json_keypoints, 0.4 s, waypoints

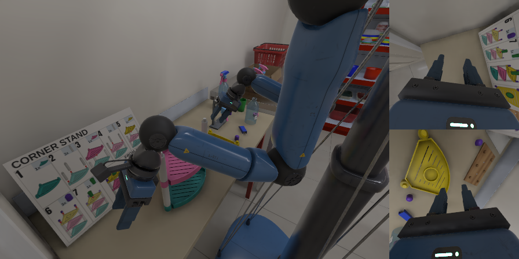R 389 -81 1034, 42 19 -89, 67 60 45, 36. L 345 485 1054, 23 45 -86, 89 -46 0, 48. Base. Camera 55 606 1460, 47 -70 -54, -83 -56 0
{"right": {"points": [337.9, -103.6, 1140.5, 369.7, -97.5, 1021.6, 407.4, -63.8, 1046.8]}, "left": {"points": [317.2, 431.7, 1157.6, 375.0, 469.8, 1053.8, 314.7, 500.7, 1053.7]}, "base": [0.0, 0.0, 0.000]}

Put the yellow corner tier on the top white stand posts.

{"right": {"points": [342.9, -136.5, 1084.9, 389.3, -156.1, 972.4, 406.8, -103.9, 984.6]}, "left": {"points": [316.9, 432.2, 1156.8, 374.9, 469.9, 1053.1, 314.7, 501.0, 1052.9]}, "base": [-0.1, -0.3, 0.000]}
